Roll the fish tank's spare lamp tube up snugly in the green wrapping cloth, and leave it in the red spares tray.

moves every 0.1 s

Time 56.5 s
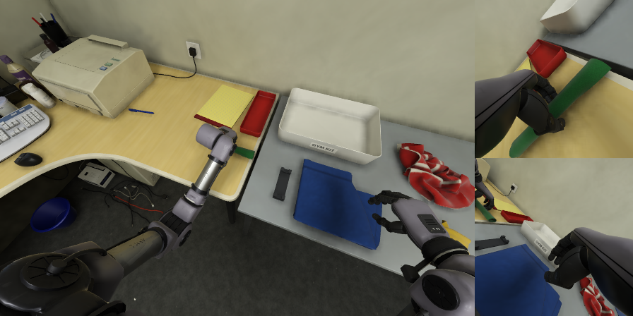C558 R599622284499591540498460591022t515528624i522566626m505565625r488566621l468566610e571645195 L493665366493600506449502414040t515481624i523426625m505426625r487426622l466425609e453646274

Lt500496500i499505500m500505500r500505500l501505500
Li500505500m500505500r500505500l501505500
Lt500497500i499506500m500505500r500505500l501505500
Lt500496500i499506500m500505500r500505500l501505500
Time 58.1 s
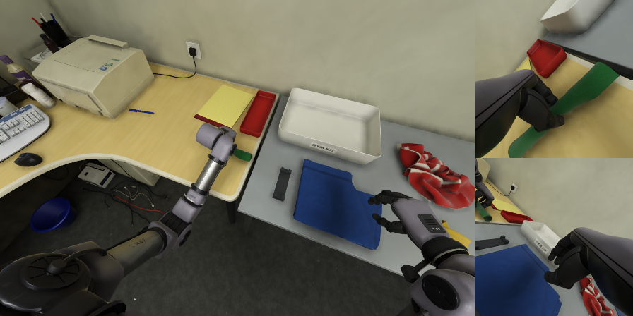C558 R599622284499591540498460591022t515528624i522566626m505565625r488566621l468566610e571645195 L493665366493600506449502414014t515477625i521447626m505449626r489449622l471450610e453646274

Lt501492499i500503499m500501500
Lt501485497i499508497m500501498
Lt501479496i499510497m500503498
Lt502475494i499511496m500504498
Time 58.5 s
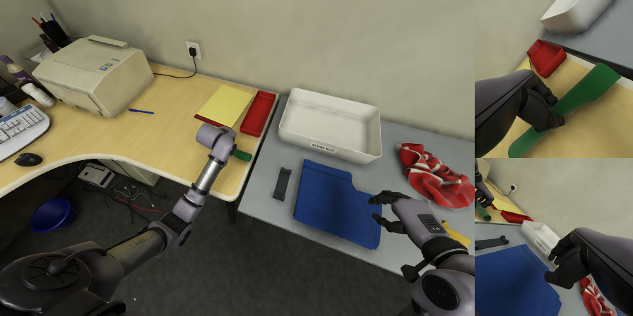C558 R599622284499591540498460591022t515528624i522566626m505565625r488566621l468566610e571645195 L493665366493600506449502414014t514478626i521449626m505450625r489450623l472452610e454646274

Lr500504498
Li499511496
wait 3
Lm500504498
hold
hold
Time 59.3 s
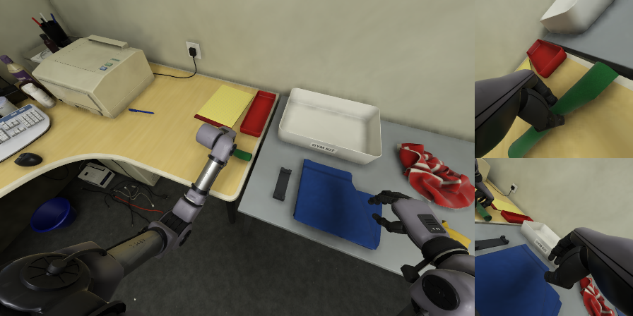C558 R599622284499591540498460591022t515528624i522566626m505565625r488566621l468566610e571645195 L493665366493600506449502414013t515477625i521449626m505450625r489450623l472452609e454646274

L500501500
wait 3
L500496500
L500490500
L500481500
L498475501
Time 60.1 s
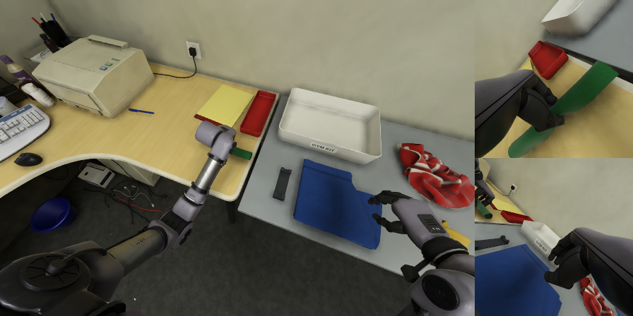C558 R599622284499591540498460591022t515528624i522566626m505565625r488566621l468566610e571645195 L493661366493600506449502414012t515477625i521449626m505450625r489450623l472452609e454646275

L491474506500502500500
L480478511499504501500
L465486518499507501500
L453493524500510501500
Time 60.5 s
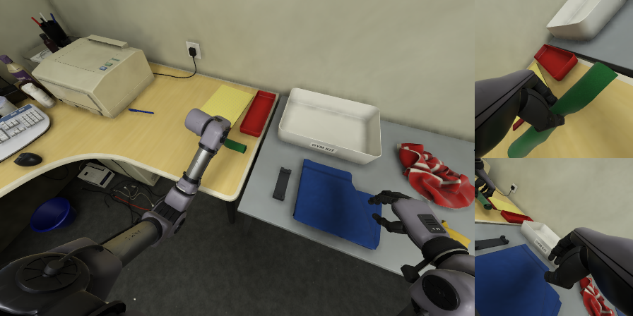C558 R599622284499591541498459591022t515528624i522566626m505565625r488566621l468566610e571645195 L485652370493600506445501417012t515477625i521449626m505450625r489450623l472452609e445642283

L446497527500512501500
L445498527499512501500
L445498528499511500500
L444498528500511500500
